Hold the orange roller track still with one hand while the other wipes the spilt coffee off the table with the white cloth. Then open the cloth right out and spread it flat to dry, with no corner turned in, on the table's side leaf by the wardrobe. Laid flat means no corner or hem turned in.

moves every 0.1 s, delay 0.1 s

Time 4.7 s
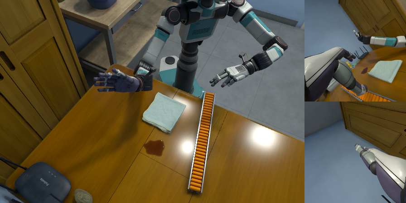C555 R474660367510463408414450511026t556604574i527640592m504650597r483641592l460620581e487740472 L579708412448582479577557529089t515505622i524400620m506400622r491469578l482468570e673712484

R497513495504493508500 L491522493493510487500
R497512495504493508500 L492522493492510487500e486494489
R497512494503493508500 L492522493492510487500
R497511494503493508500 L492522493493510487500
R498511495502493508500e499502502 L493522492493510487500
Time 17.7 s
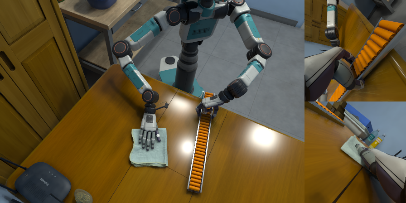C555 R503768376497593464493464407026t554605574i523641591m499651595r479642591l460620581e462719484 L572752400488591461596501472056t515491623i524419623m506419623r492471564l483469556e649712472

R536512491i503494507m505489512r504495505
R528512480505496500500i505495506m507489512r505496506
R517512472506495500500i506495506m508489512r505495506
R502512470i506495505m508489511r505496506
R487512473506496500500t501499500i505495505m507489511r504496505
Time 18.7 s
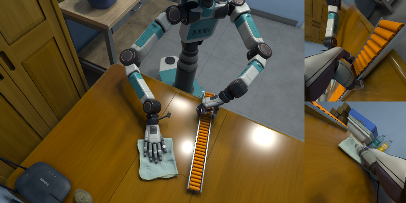C555 R500768360500593463503463407026t556604574i532640592m512649597r486641593l460620581e469721476 L572752400488591461596501472056t515491623i524419623m507419623r492471564l483469556e649712472

R473512528506501500500i494497504m492491510r495497504
R484511534506501499500i494496505m492490511r495496504
R496511537506501499500t501499501i495495505m493489511
R509512536505500500500i496495506m495489512
R519512533505499500500m497489512
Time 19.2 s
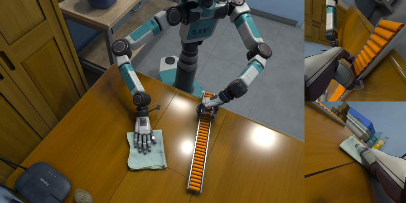C555 R495768375500593464505464407026t555605574i524641591m501651596r480642592l460620581e458713487 L572752400488591461596501472056t515491623i524419623m507419623r492471564l483469556e649712472

R519512532505496499500t501499501i500495506m500489512r501496505
R511512532505489500500i502494507m502488513
R502512533505484501500i503494507m504488513r503495506
R496512536505482500500t502499501i504494507m505488513r504495506
R492512538505481500500i504494507m505487513r504495506
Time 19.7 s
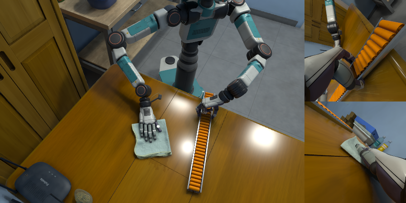C555 R499768390508593464523464410026t555604574i524641591m500651596r480642592l460620581e452701495 L572752400488591461596501472056t515491623i524419623m507419623r492471564l483469556e649712472

R491511538505481501500i504494507m505487513r504495506
R491511539505481501500t501499501i503493507m505487513
R491512542505480501500t502498501i503493507m505487513r504495506 Lt499487498i500504500l500500501
R490512546504480501500m505486513
R490511546504480502500t501499501m506486514
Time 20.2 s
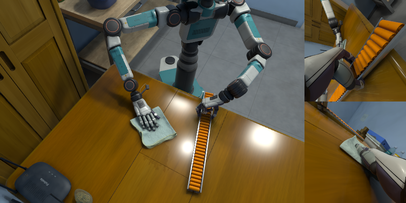C555 R495768406520593469552464423027t556604574i526640592m503650596r482642592l460620581e449686500 L572752400488591461596501472056t515491623i524419623m507419623r492471564l483469556e649712472

R490510544504480503500t501499501i503494507
R490511542504480503500
R490510540504480503500
R490510539504480503500m505487513
R490510538504479504500
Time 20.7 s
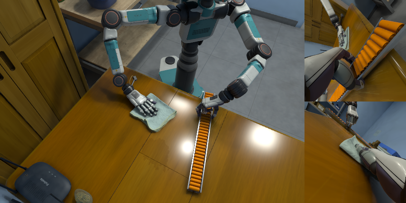C555 R491768425529593477575463445026t556604574i527640592m504650597r483641593l460620581e449676503 L572752400488591461596501472056t515490623i524419623m507419623r492471563l483469556e649712472

R490509537504479504500
R492509533503482504500
R493509527503485505500t501500501i502494507m506487513r502495505
R496508520503489505500
hold
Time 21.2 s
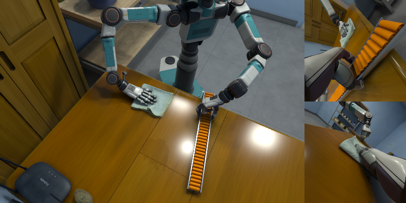C555 R487768438533593486587464466027t556603575i527640592m504650597r483641593l460620581e449673503 L572752400488591461596501472056t515490623i524419623m507419623r492471563l483469556e649712472

R499509507t501499500r501496505
Rt499500500i502495505
Rt500500501m506486513
R500502506t498501500 Lt500493499i500502500m500506499
R501491506501498505500t500500501i502494506 Lt500499500i500499500m501500500r500501500
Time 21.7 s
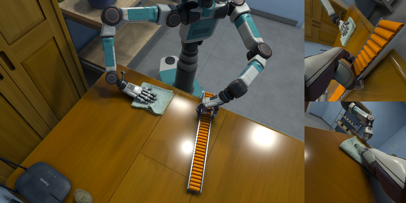C555 R487767439533593487587464466026t557603575i527639593m504649598r482641594l460620581e449672503 L572752400488591461596501472056t515491623i524419623m507419623r492471563l483469556e649712472

R503486507501503504500t501500500i501495505 Lt500501500m500499500r500500499
R506488508501511503500t499501500m504491508r501499501 Lr500500499
R508491508501516502500i499503497m502496504r499503497 Lt499501500i500499500m499499500r500499500
R510492508500517501500i498505495m500501500r499504495 Lt499501500
R510492509500518501500m498504497 Lt499505500i500495500m500495500r500500501l500500501
